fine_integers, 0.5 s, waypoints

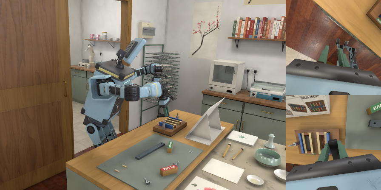R 516 -148 173, 26 6 -96, -16 -98 -11, 27. L 341 307 241, 0 0 -100, 1 -100 0, 30. Base. Camera 717 -1746 742, -23 94 -26, 97 25 4
51603,-14846,17257,-30198,2714,-3842,2738,34150,30669,24057,-31382,-126,71,3001,0,0,0

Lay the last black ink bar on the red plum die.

54622,-7524,14217,-29816,5129,-4739,2351,34137,30681,24069,-31395,-127,59,3001,-3,-4,2
